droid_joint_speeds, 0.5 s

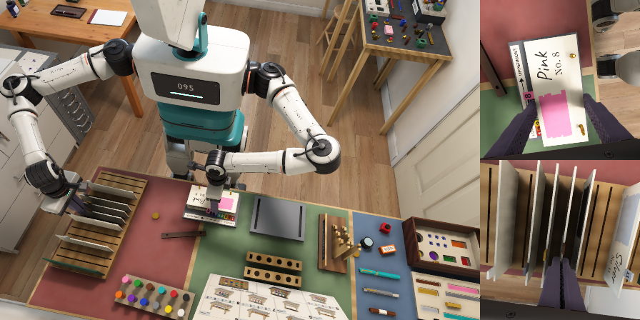R joints 76 60 -85 100 -98 84 -47, 459 -323 76, 0 0 -100, 100 -5 0, 2. L joints 96 36 -116 127 -100 69 1, 324 128 60, 0 0 -100, -100 1 0, 79. Torso joints 386. Base. Camera 743 226 1032, -53 -4 -85, -16 99 5

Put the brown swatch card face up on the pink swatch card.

[0.00, 0.00, 0.00, 0.00, 0.00, 0.00, 0.00, 1.00, -0.04, -0.01, -0.03, -0.03, -0.05, -0.02, 0.01, 0.28, 0.000, 0.000, 0.000, 0.000]
